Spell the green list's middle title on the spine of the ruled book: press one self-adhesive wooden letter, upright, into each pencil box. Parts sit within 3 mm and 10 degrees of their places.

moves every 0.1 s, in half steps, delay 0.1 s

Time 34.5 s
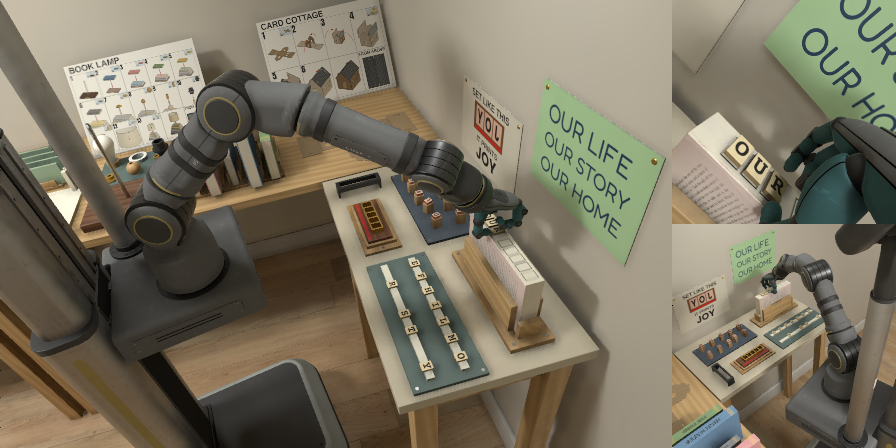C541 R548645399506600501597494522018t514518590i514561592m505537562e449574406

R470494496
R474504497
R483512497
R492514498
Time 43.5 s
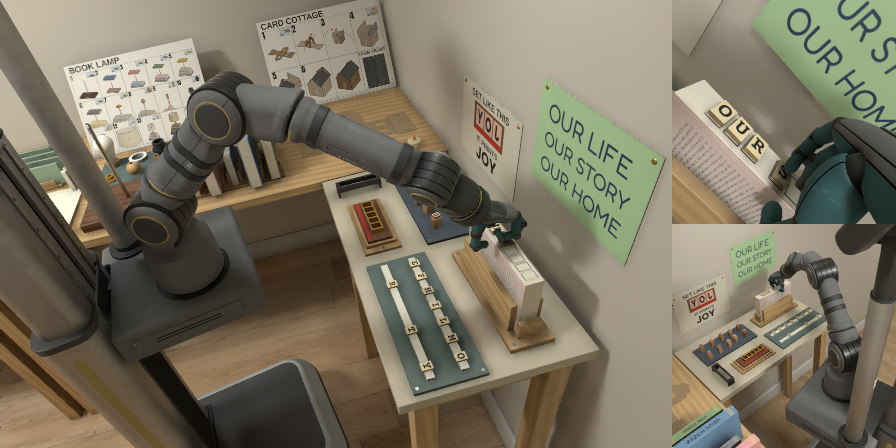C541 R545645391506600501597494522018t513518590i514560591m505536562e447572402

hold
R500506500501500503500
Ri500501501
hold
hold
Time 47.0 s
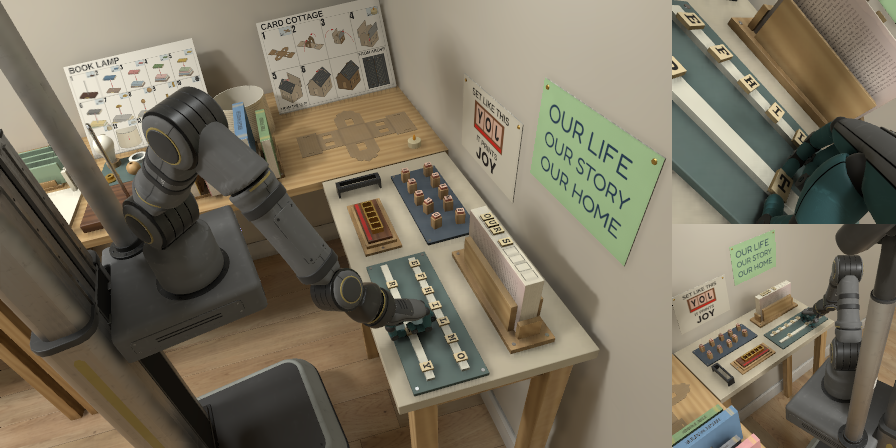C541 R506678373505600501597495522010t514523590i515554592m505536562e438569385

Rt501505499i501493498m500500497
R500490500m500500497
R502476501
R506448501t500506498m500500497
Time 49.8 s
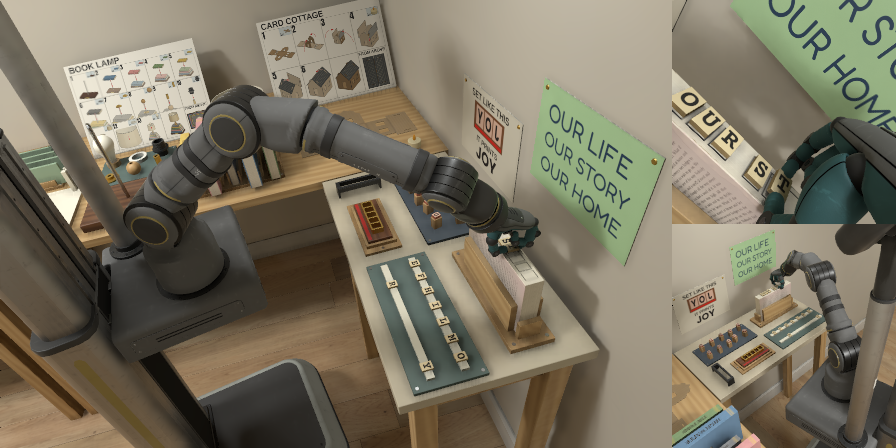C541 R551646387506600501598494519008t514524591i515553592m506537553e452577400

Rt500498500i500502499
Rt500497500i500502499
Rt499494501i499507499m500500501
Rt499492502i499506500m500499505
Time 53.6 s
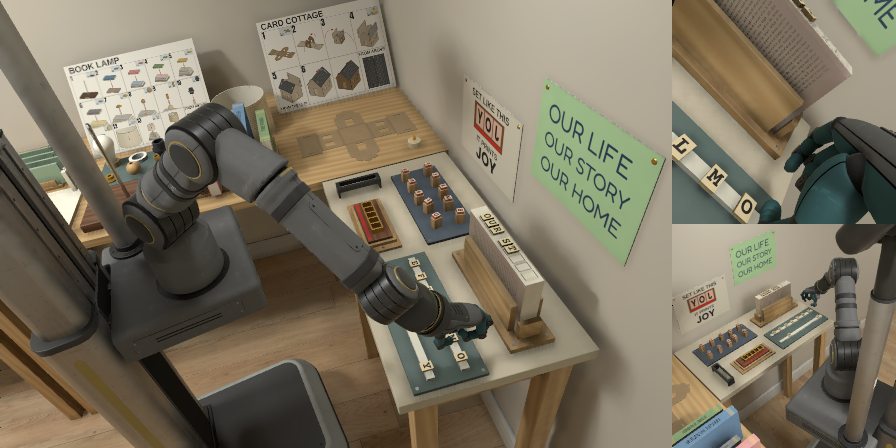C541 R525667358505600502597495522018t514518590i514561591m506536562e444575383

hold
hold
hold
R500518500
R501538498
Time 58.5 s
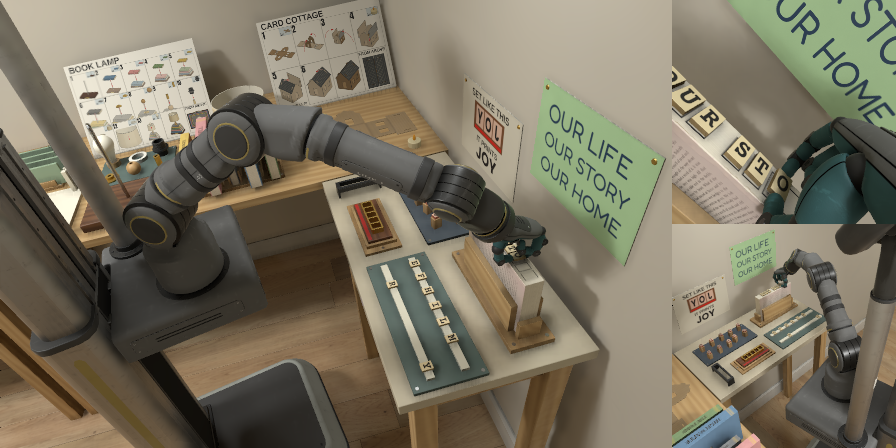C541 R552646382505600501598495519010t514523590i515554592m506538553e453579398

Rt499493500i499507499m500500501
Rt499492501i499507500m500499505
Rt499493501m500500505
Ri500501500m500500505
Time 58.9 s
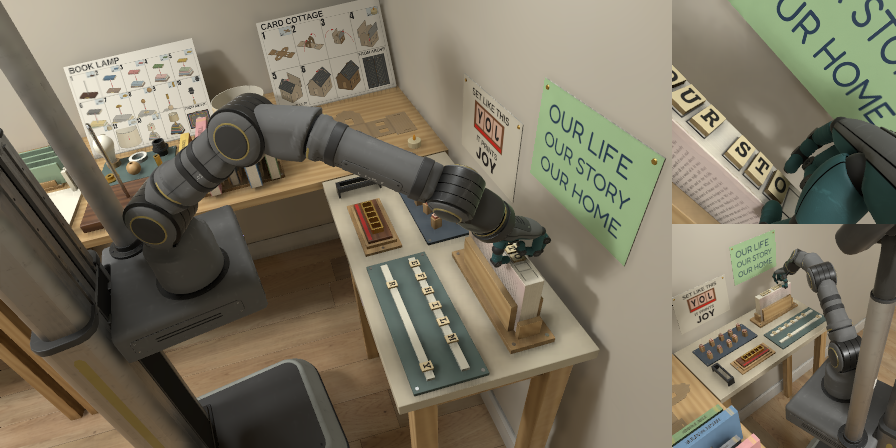C541 R552646382505600501598495519019t514517590i514560591m506537556e453580398

Rt500499500m500500505
Rt500503499
Rm500499503
hold
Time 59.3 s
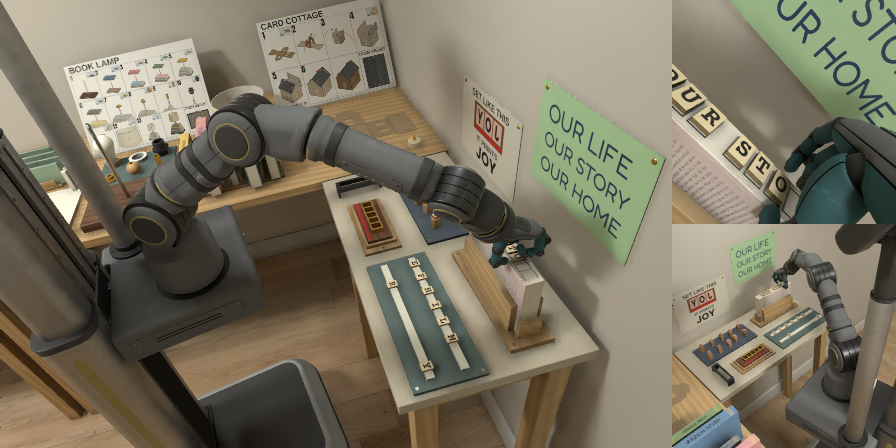C541 R552646382505600501598495519020t513516590i514561591m506537561e453580398

Rt500501500
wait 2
R500490500
R497482498500498500500t501501500
R485480498
R472486496500496500500
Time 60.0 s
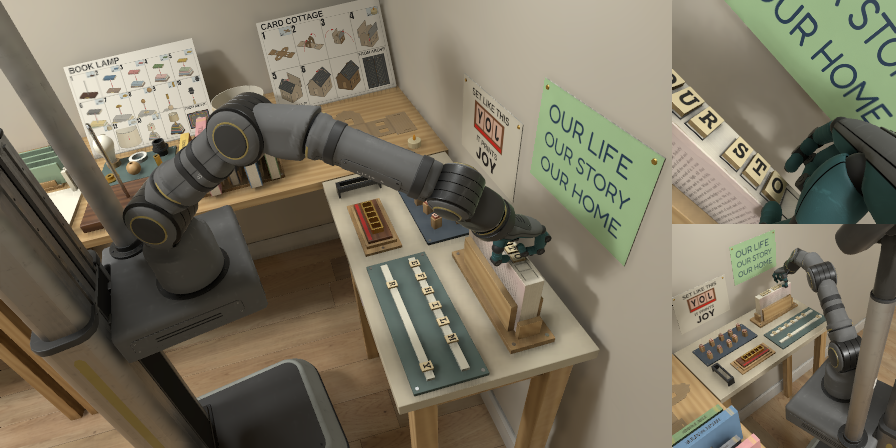C541 R552645382505600501598495520018t514518590i514561591m506536562e453579398

R471498495500496500500
R477508496
R488514497
R496514500
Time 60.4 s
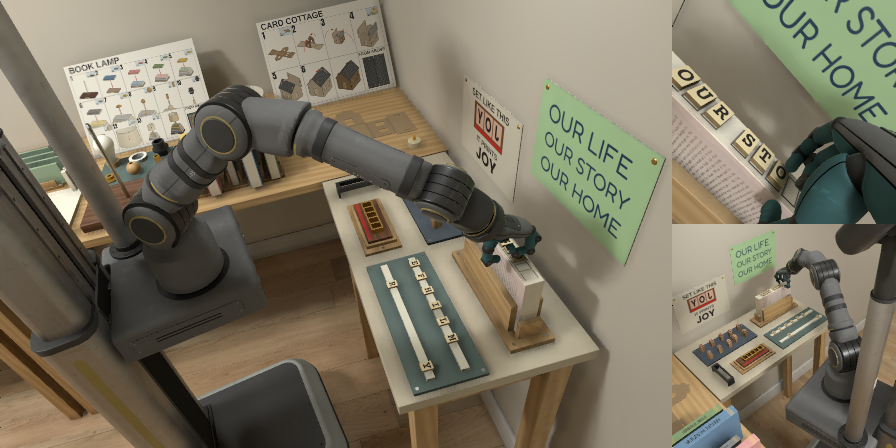C541 R548644381505600501598495521018t514518590i514561591m506536562e450576397

R498510499
Ri500500501
R500506500
hold
Rt499500500
hold
R491496499i499500502
R478480499
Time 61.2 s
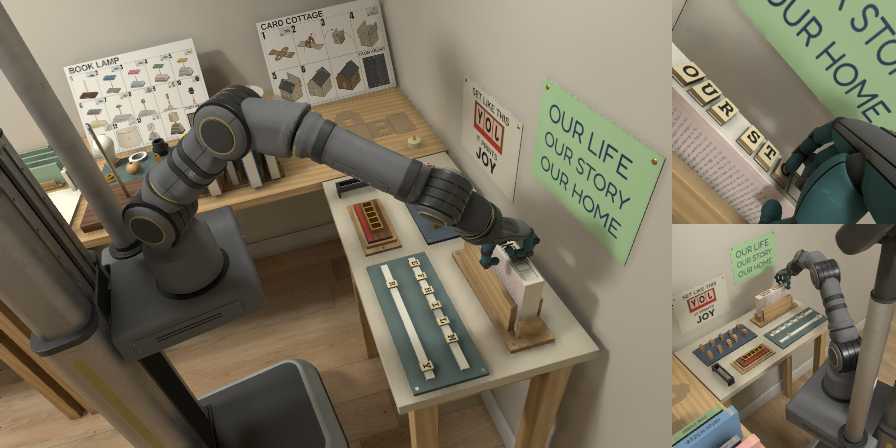C541 R547645381506600501597494522017t514519590i514560591m506536562e450576397

R451474502
R419478509
R393494522i500500499
R380514533
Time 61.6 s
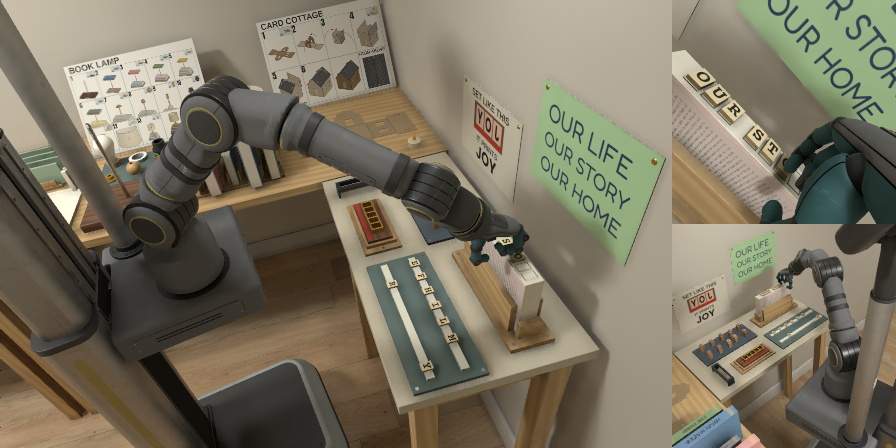C541 R541642381506600501598494521017t514519590i514561593m506536562e445570397

R379532541
R383546548
R390558552
R395566555
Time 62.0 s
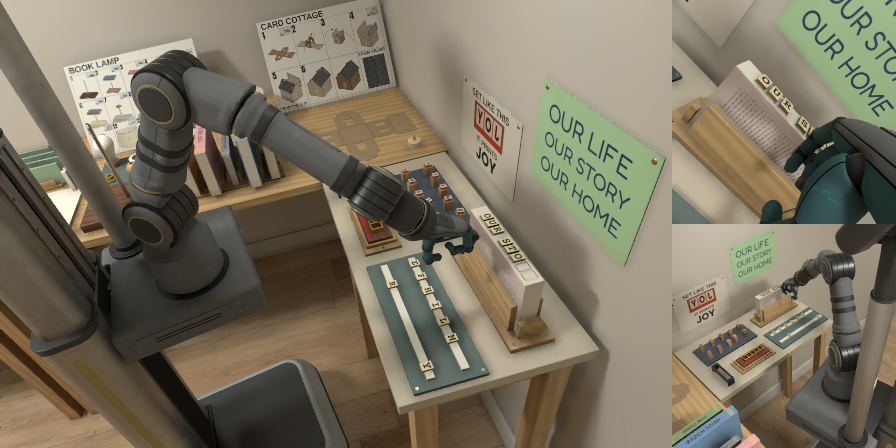C541 R523646387506600501597494521017t514519590i514561592m506536562e431561399

R403576557
R411584555e485494503
R427588546
R449584533
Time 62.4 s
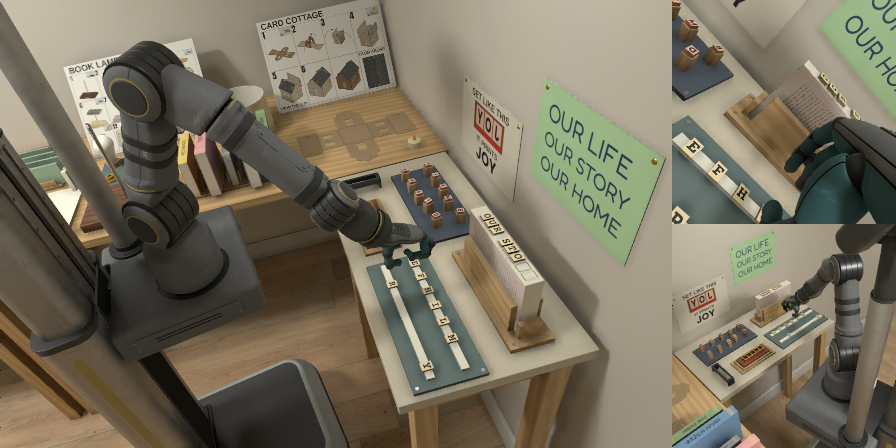C541 R507657396506600501597494522017t514519590i514561592m506536562e424558400

R470568520
R486542508
hold
hold
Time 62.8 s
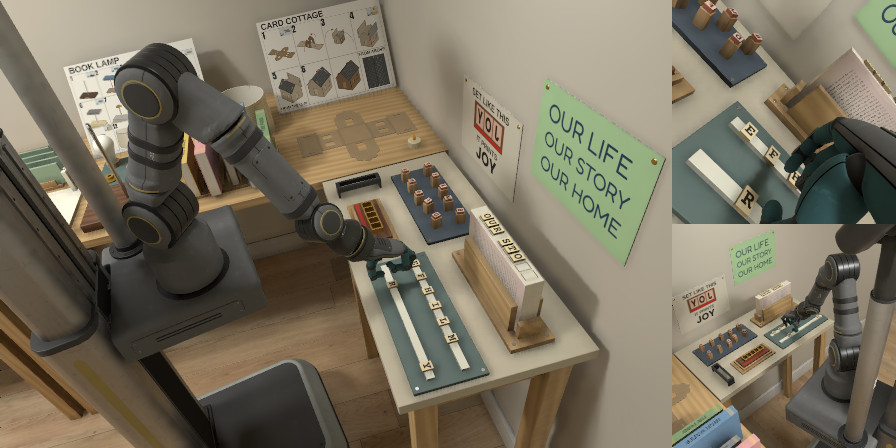C541 R500668401505600501597495522017t514519590i514561592m506536562e428559400

hold
R502500501
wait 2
R502520501
R502538501
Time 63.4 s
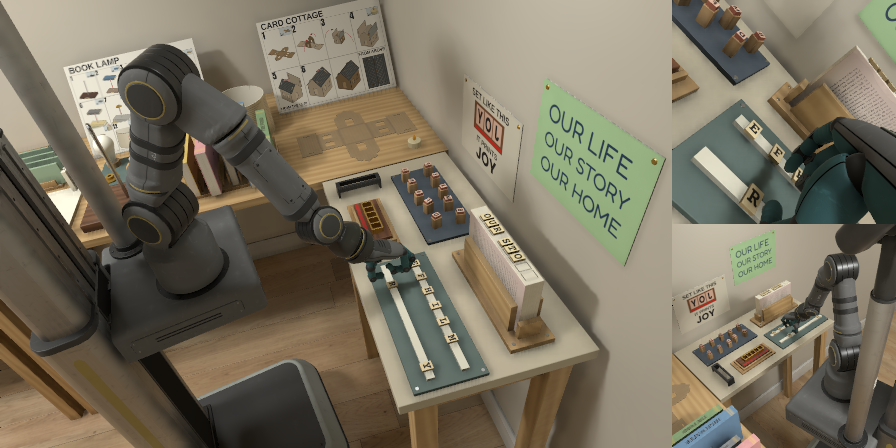C541 R500669401505600501597495522017t514519590i514561592m506536562e428559400

R502550501
R501546498t500502500i500497500
R501534498t501505500i501495500
R500522500i501495500
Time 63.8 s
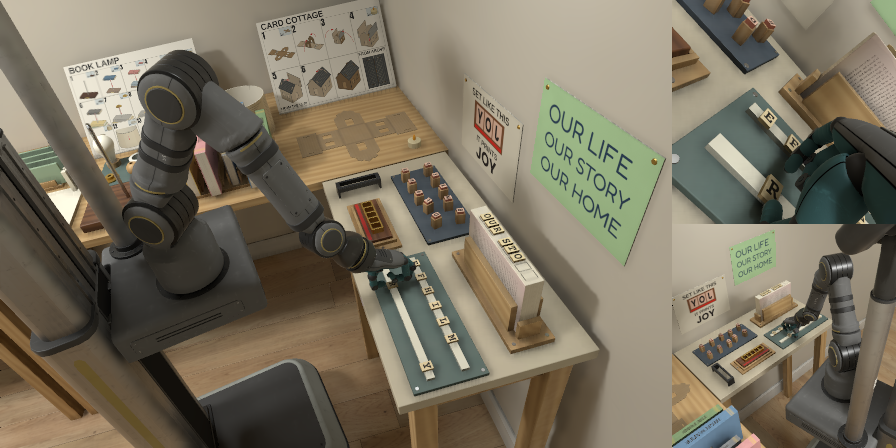C541 R500676401505600501597495522016t514519590i514559592m506536562e434562400

Ri501495500
Ri500496500
Rt500498500i500499500
Rt500500499i500498498m500500498
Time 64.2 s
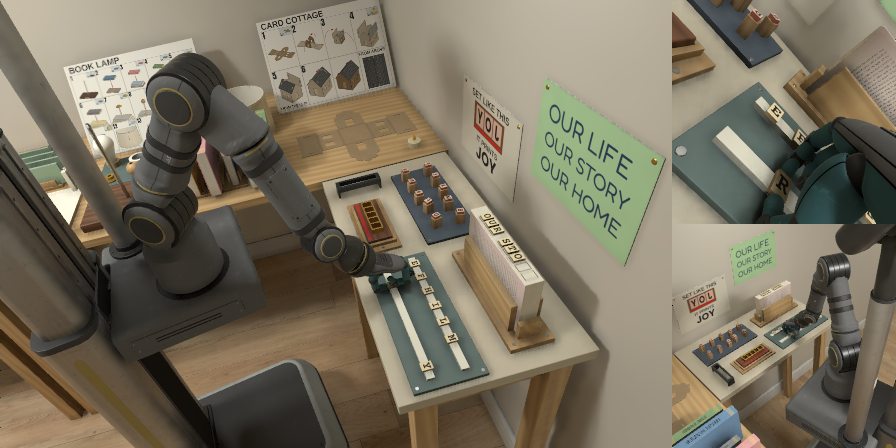C541 R500678401505600501597495522010t514523590i515554592m506536562e436564400

Rt500503498i501496497m500500497
hold
Rt501505499i501495499m500500497
hold
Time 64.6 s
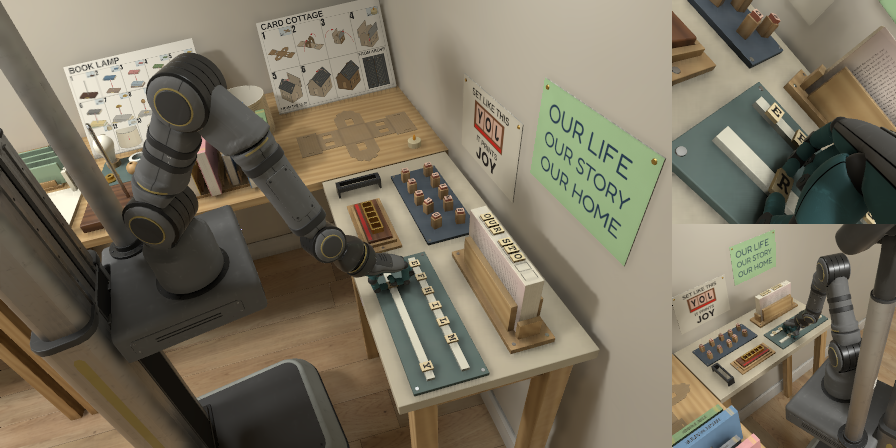C541 R500678401505600501597495522008t514524589i515553590m506536560e436564400

R500492500t500505499m500500497
R500478500i501494498
R506450497m500500497
R514416492502498501500
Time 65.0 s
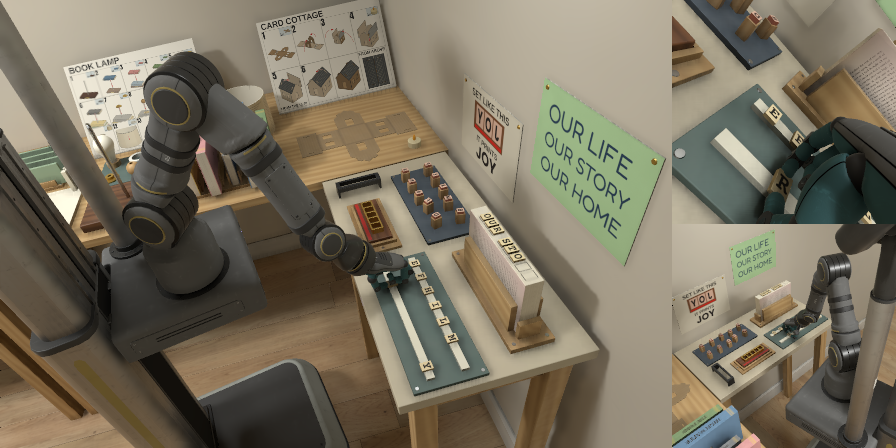C541 R500676401505600501597495522008t514524590i515552591m506537556e436563400

R530392480
R548384465500500500500t501505498m500501498
R565392452
R580404445
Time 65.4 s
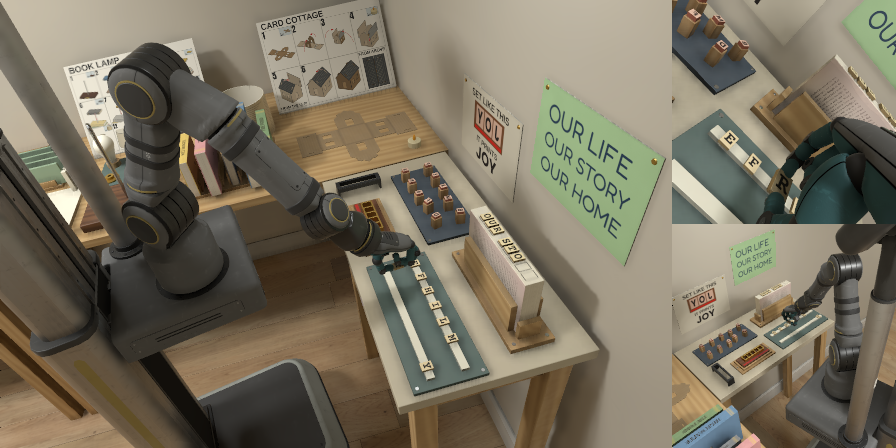C541 R505660398505600502597494522008t515524590i515552591m506537554e426558399

R593416438
R601426436
R611438435
R619448437
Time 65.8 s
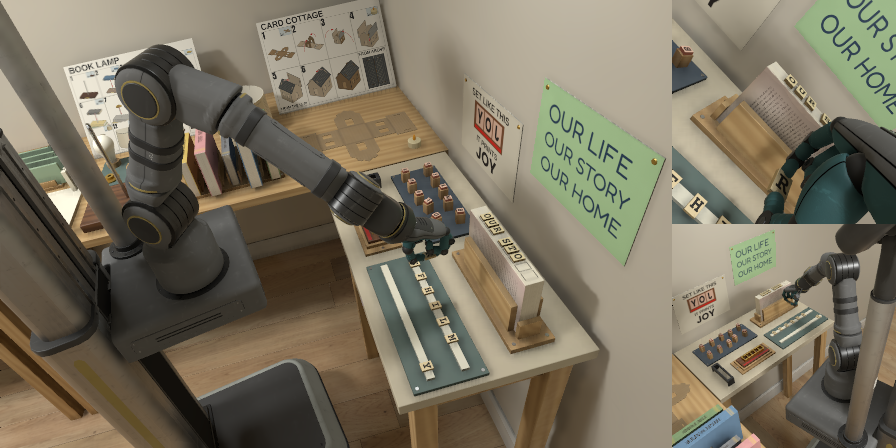C541 R519647388505600502597495522008t515524590i515552591m506538553e428559399

R625462443
R632474451498500499500
R628488463
R613500480
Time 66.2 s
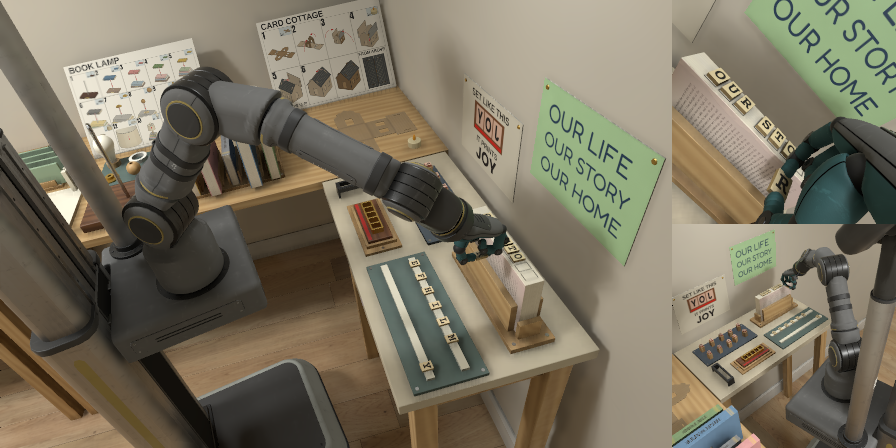C541 R539640379504600501597496522008t515524590i515552591m506538553e441568396

R587508492
R553508500
hold
hold
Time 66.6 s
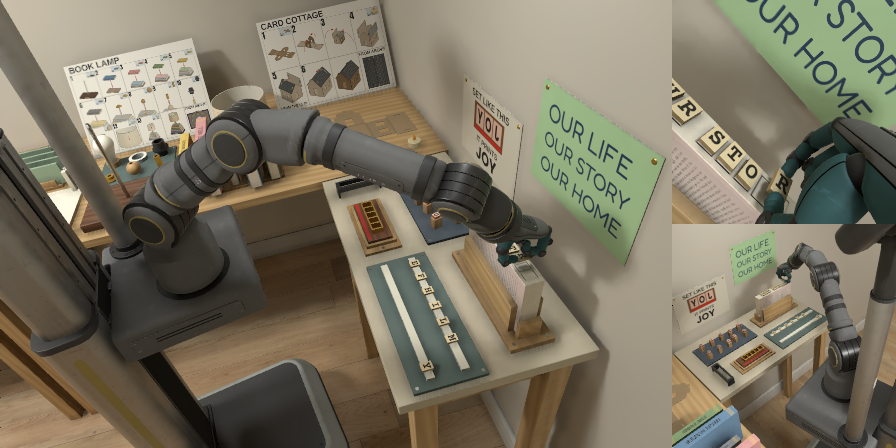C541 R552641377504600501597496522008t515524590i515552591m506538553e453580394

hold
hold
R502512501
R502524501
R502528501
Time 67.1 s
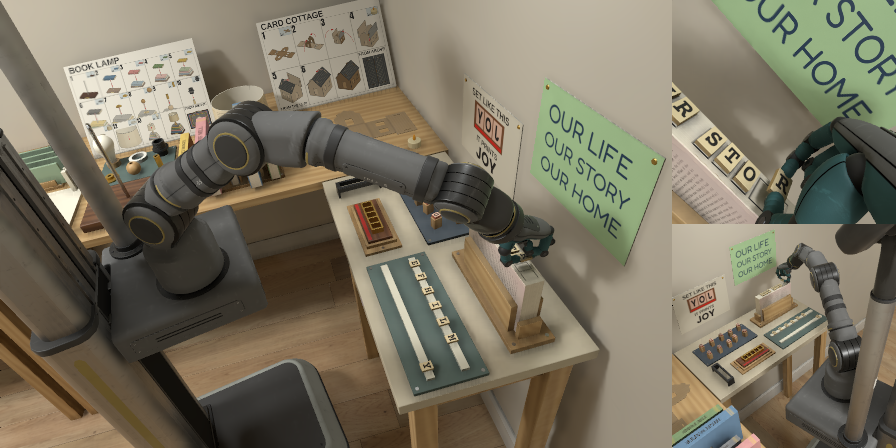C541 R553642377505600501597495522008t515524590i515552591m506538553e453581394

R500524500t500504498i500495498
Rt500501500i500498500
R499506502t500499500i500501500
Rt500498500
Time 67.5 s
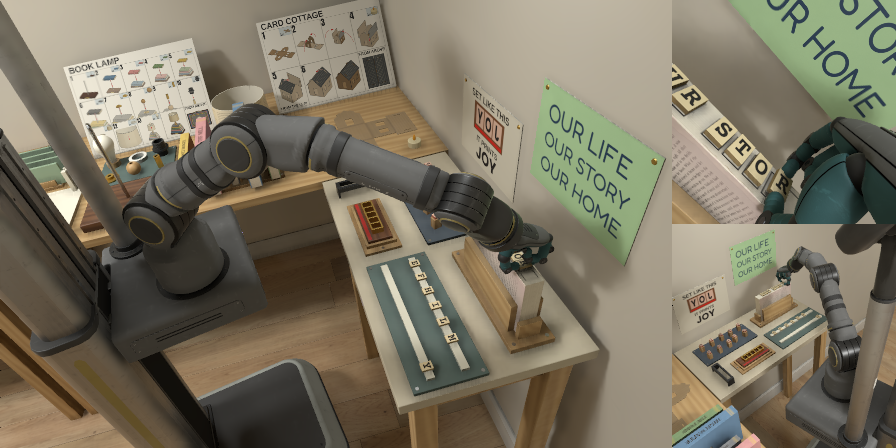C541 R553646377505600501597495522008t515524590i515552592m506538553e454582394

Rt500497500i500502499
Rt500497500i500502499
Rt499494500i499507500m500500501
Rt499494500m500499505
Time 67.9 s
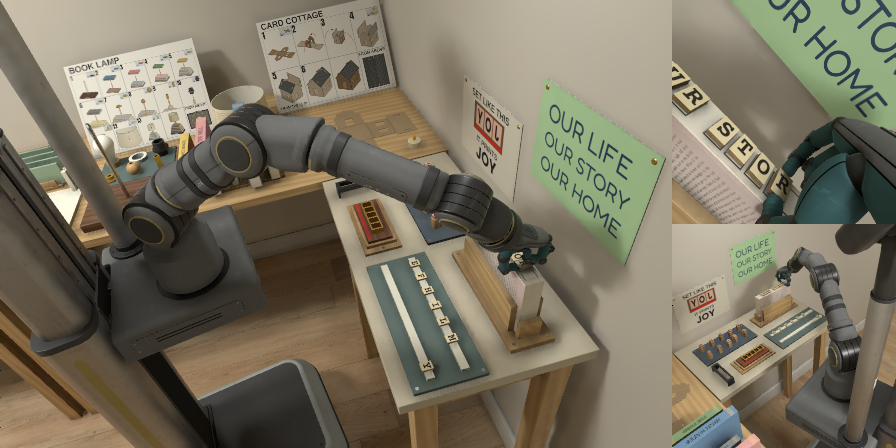C541 R553646377505600501597495522012t515522590i515555591m506538553e454582394

Rt499495500m500499506
Rt499496500m500499506
Rt500501500m500500504
Rm500500503
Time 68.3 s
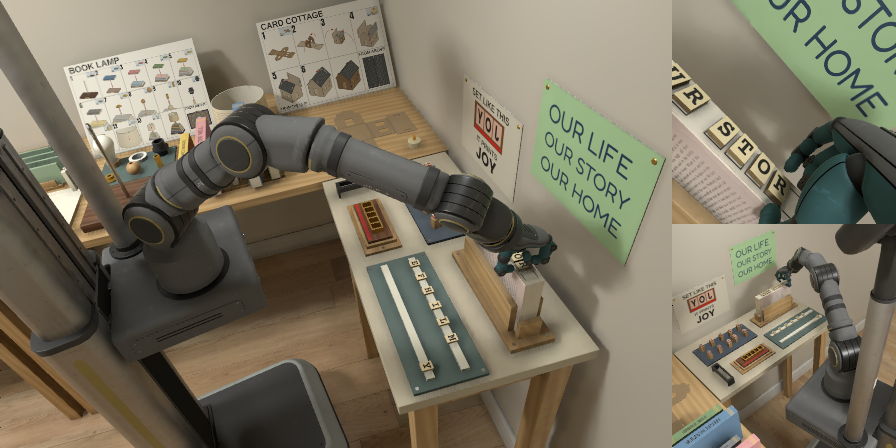C541 R553646377505600501597495522021t514515590i514561591m506536559e454582394

hold
Rt500501500
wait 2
R500490500
R497482498
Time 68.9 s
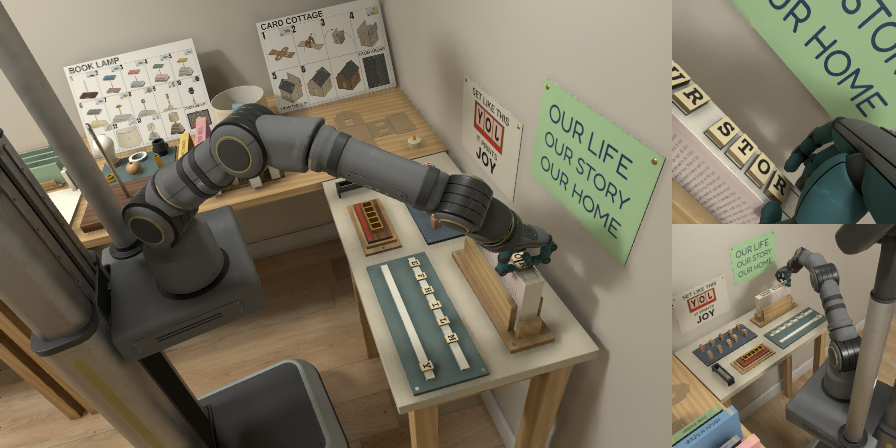C541 R553646377505600501597495522019t514518590i514561591m506536562e454582394

R485480498
R472486496
R470500496
R477508496
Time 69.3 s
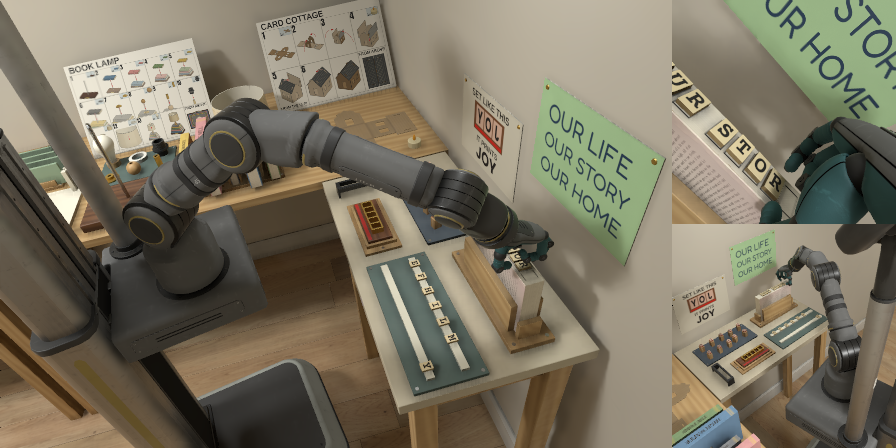C541 R550643377505600501597495522018t514518590i514561591m506536562e452580394

R488514497
R497516498
hold
hold
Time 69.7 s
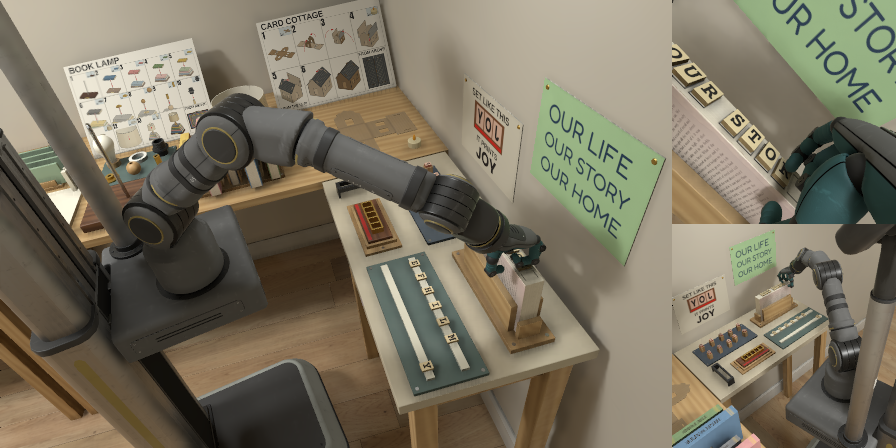C541 R548645376506600501597494522018t514518590i514561591m506536562e450578394

hold
R482488495
R463474488i499500502
R429474471
R403488456
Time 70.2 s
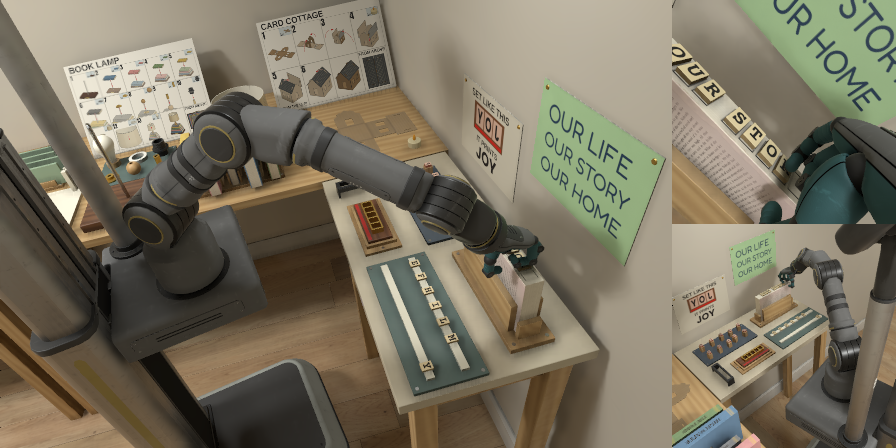C541 R546644376505600501597495522019t514518590i514561591m506536562e449576394

R387516444i500500499
R385538436i500500499
R392558436
R399574435
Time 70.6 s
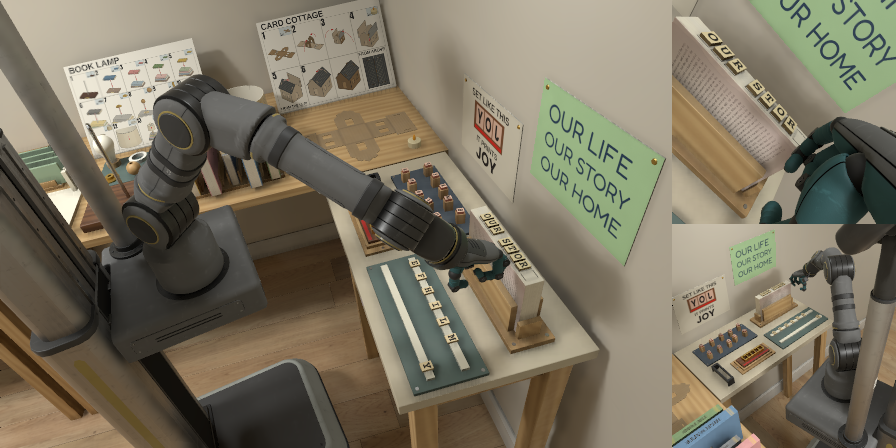C541 R530644368506600501597494522018t514518590i514561592m506536562e439568391

R411588438
R423598442
R444598456
R464588470
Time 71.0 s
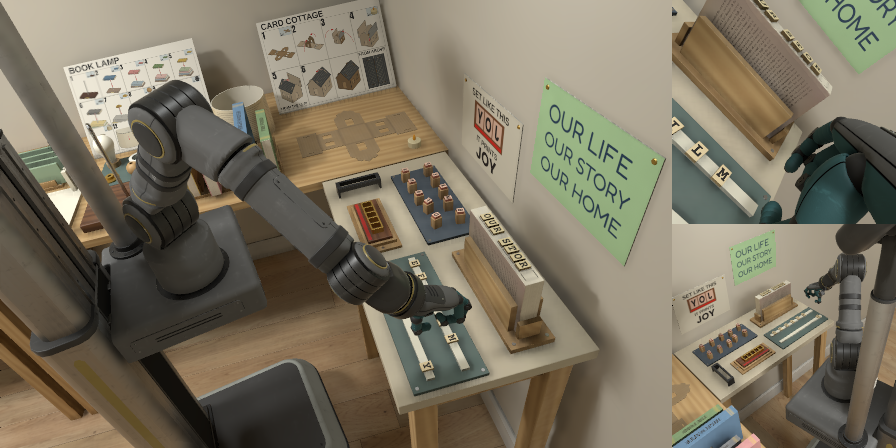C541 R515657358506600501597494522018t514518590i514561591m506536562e434567384

R481560485
R492532493
hold
hold
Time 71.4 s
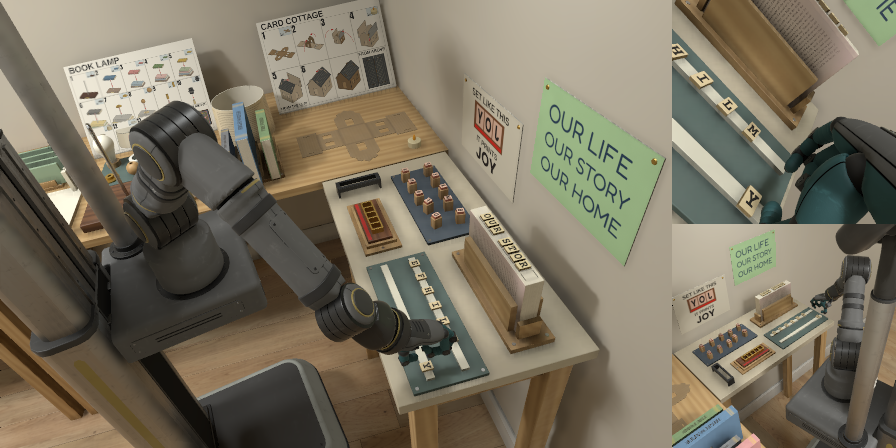C541 R511668354505600501597495522018t514518590i514561591m506536562e435571378

hold
R502520501
R502538501
R500550500
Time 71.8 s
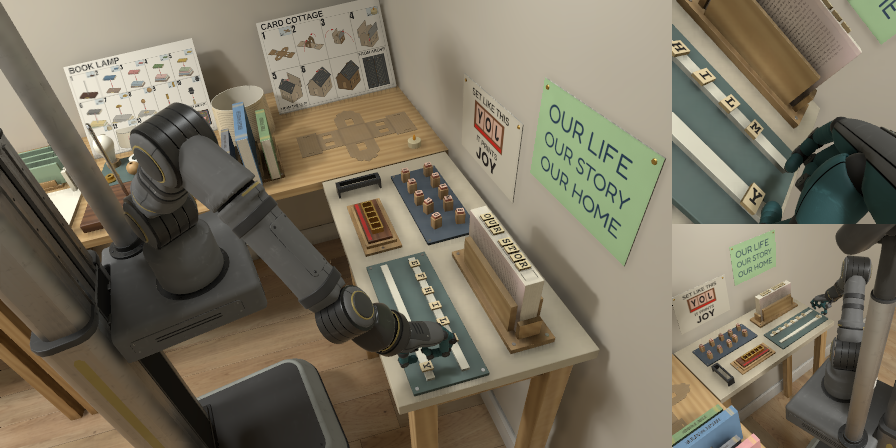C541 R511670354505600501597495522018t514518590i514561591m506536562e435571378

R500546500t500502500i500497500
R500534500t501505500i501495500
R502522501
Ri501495500
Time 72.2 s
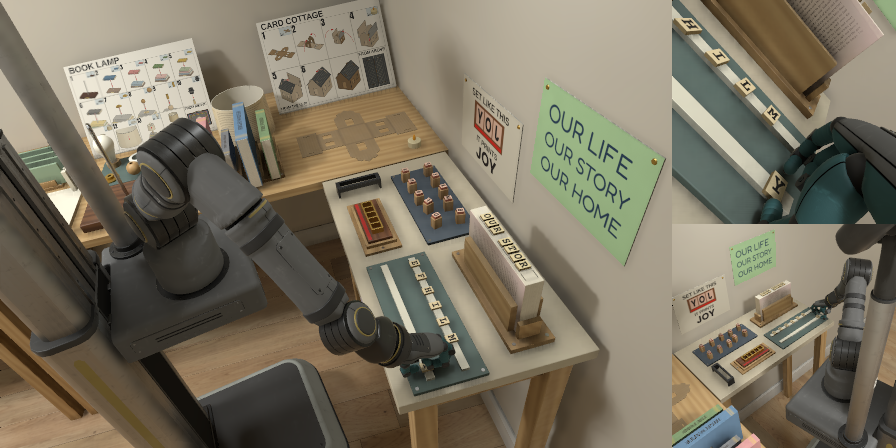C541 R511677354505600501597495522014t514520590i514557591m506536562e437575374

Rt500502500i500496500
Rt500502500
Rt500500501i499500500
Rt500500499i500498499
Rt500502499i501496498m500500498
Rt500504498i501494497m500500497
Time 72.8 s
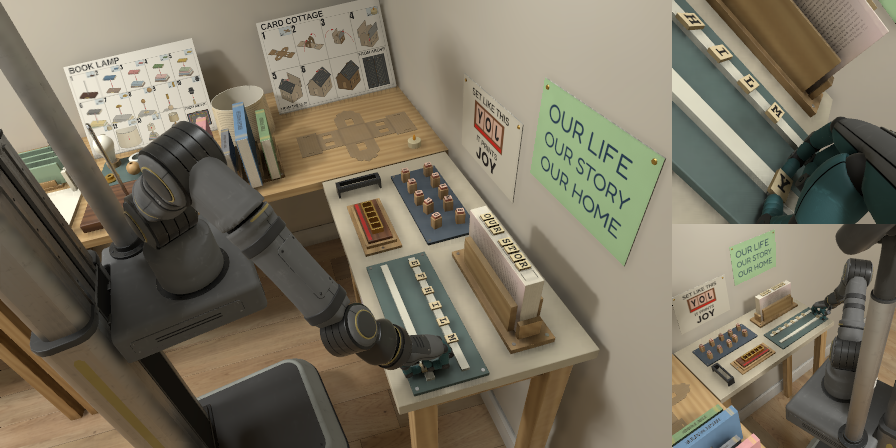C541 R511678354505600501597495522010t514523591i515554592m506536562e437576373

Ri501495498
R500492500t501506498i501494498m500500497
R500476500
R503448502m500500497
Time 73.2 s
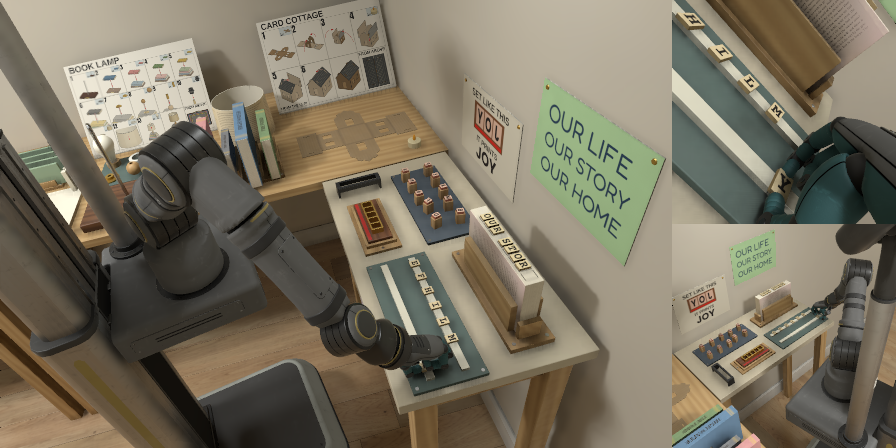C541 R511678354505600501597495522008t515524590i515552591m506536559e437576374

R510412506t500505498
R524386514
R542374524m500500498
R563376534
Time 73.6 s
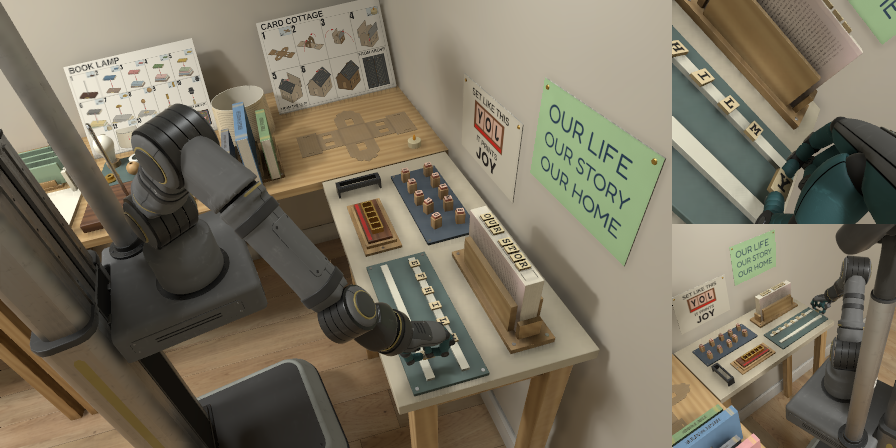C541 R512667355505600501597495522007t515525590i515552591m506536556e435570379

R584388543
R599404548m500501498
R613420553
R623440555
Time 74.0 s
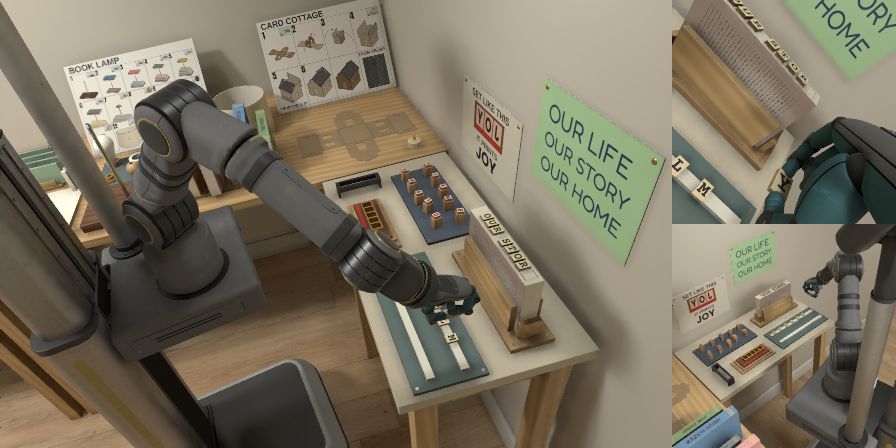C541 R523649361505600501597495522007t515525590i515552591m506537554e436567387

R631460557
R628480550
R612498541
R583508529
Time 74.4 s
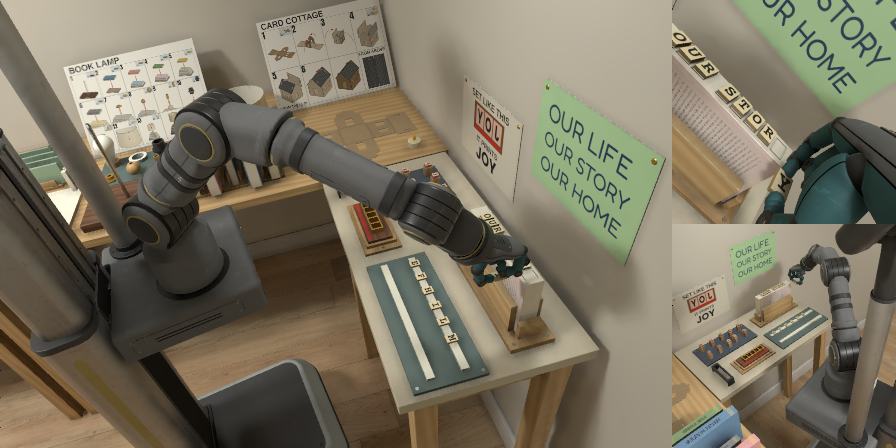C541 R543640369504600501597495522008t515525590i515552591m506537553e447575391

R548508516
hold
hold
hold
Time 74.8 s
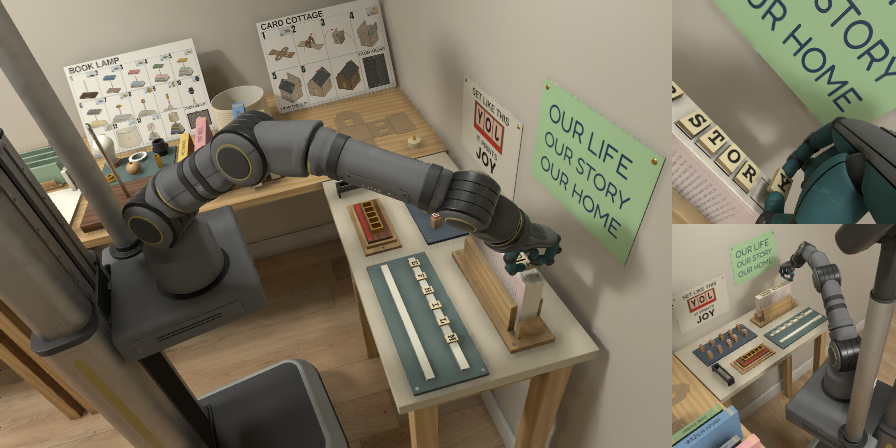C541 R553641372505600501597495522008t515525590i515552591m506537553e454584391

hold
R503512499
R503524499
R503528499
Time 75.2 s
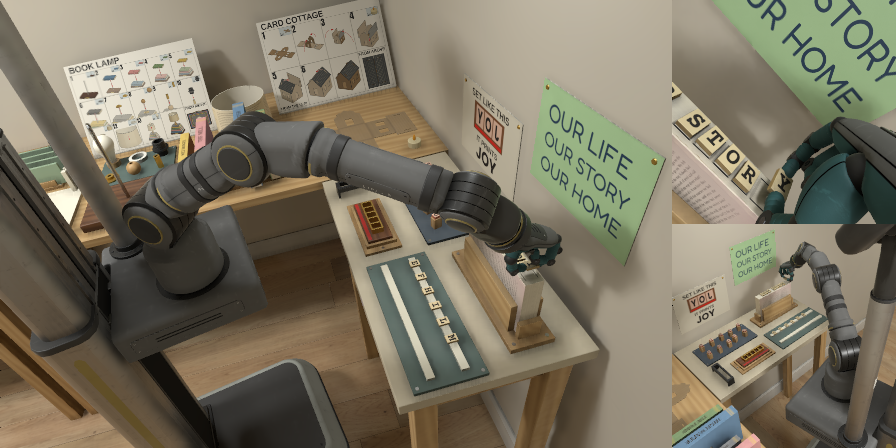C541 R554642372505600501597495522008t515525590i515552591m506537553e454584391

R502524501t500503499i501495499
R500514500t500501500i500498500
Rt500499500i500500499
Rt500499500i500501499
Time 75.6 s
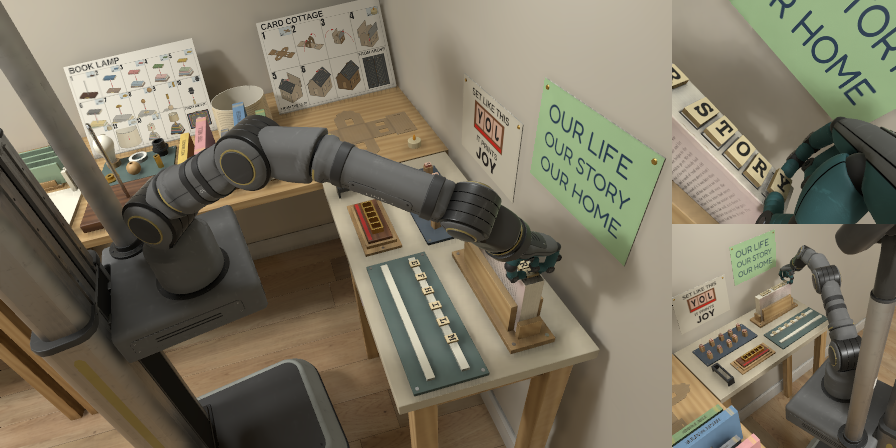C541 R554646372505600501597495522008t515524590i515553592m506537553e455585391

Rt500498500i500502499
Rt500497501i500502500
Rt499494501i499506500m500500501
Rt499492501i499506500m500499505
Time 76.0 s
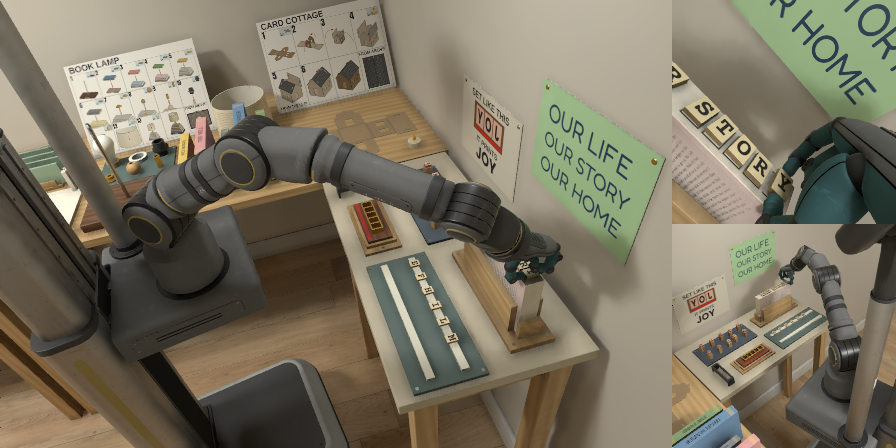C541 R554646372505600501597495522012t515522590i515555591m506537553e455585391

Rt499493501m500500506
Rt499495500m500500505
Rt500498500m500500505
Rt500502499
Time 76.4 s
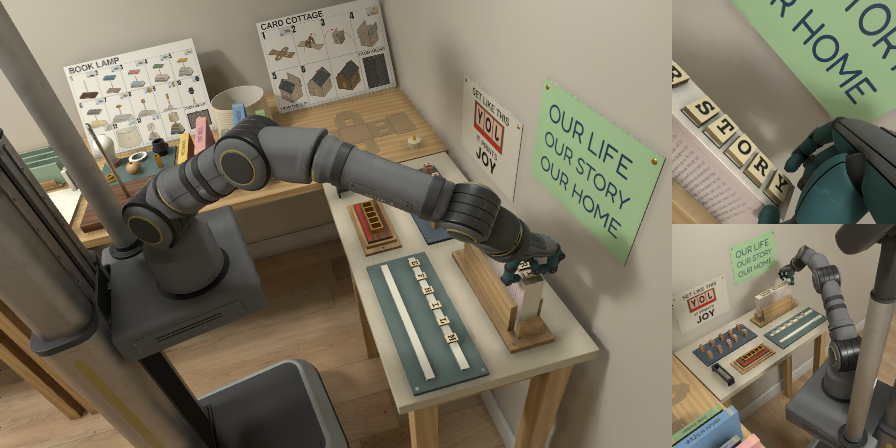C541 R554646372505600501597495522022t513515591i514561591m506537559e455585391

Rt500503500
hold
hold
R500490500
R497482501
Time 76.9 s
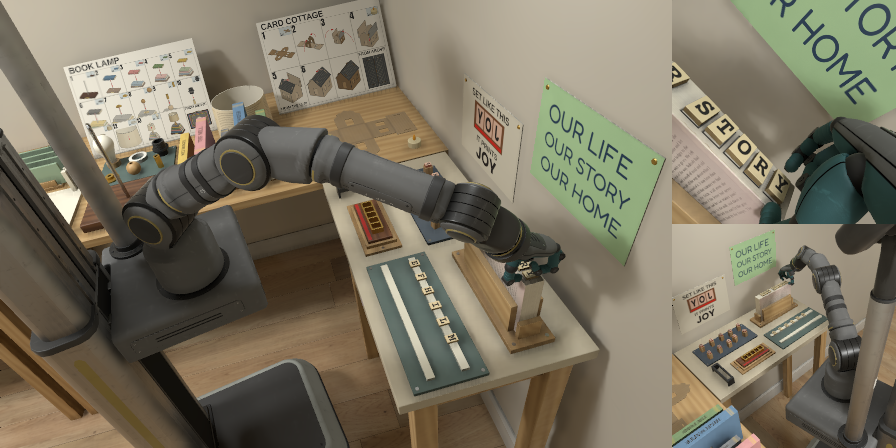C541 R554646372505600501597495522019t514517591i514561591m506537562e455585391

R485480498
R472486496
R471498495
R478508494
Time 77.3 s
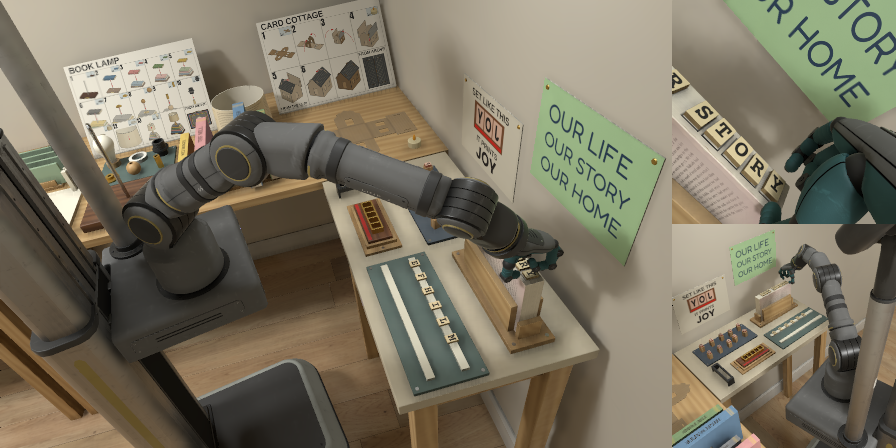C541 R552644372505600501597495522019t514517591i514561591m506537562e454583391

R489514498
R496516500
hold
hold
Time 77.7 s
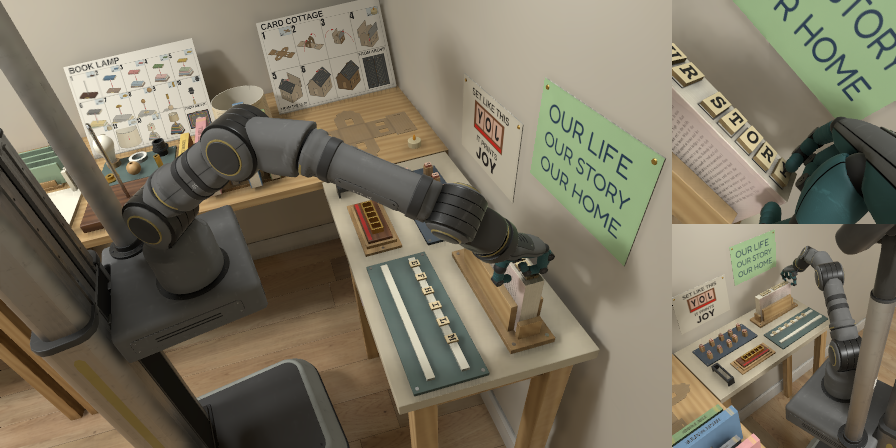C541 R550645371505600501597494522019t514517591i514561591m506537562e452580391

hold
R496480500t500496500i500504501
R488454497t499491501i499511502
R466422492t499486507i499519509
